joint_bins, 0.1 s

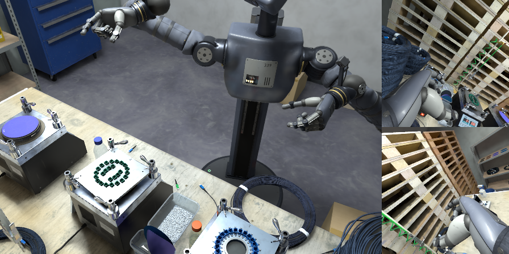R joints 10 111 31 119 54 -93 143, 459 -483 626, 94 -15 -32, -13 -99 7, 54, tips 15 -1 124, 16 93 125, 6 44 74, -10 40 66, -21 39 60. L joints 58 50 -30 127 -112 56 -84, 504 85 461, 12 -94 -32, -99 -11 -5, 51, tips 15 1 124, 15 -87 121, 6 -44 75, -9 -40 66, -21 -39 59. Torso joints 668. Camera 1244 -49 1024, -74 -15 -66, -21 98 1

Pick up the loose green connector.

135 118 126 136 121 132 116 102 128 131 128 128 125 128 128 128 128 128 128 128 128 128 128 130 122 120 122 127 127 113 98 128 124 123 128 131 126 128 128 128 128 128 128 128 128 128 128
